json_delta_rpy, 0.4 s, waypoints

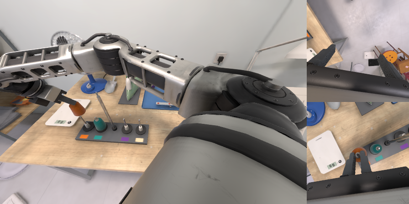R 563 -80 211, 16 -41 -90, -94 -35 0, 13. L 400 367 396, 0 0 -100, 0 100 0, 110. Base. Head -51 45. Camera 91 -63 521, 44 -55 -71, -78 -63 0

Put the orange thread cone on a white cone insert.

{"right": {"position": {"x": -6.6, "y": 11.3, "z": -3.0}, "rotation": {"roll": 0.2, "pitch": 0.1, "yaw": 0.0}, "grip": 0.00}, "left": {"position": {"x": 0.1, "y": -0.4, "z": 0.1}}}
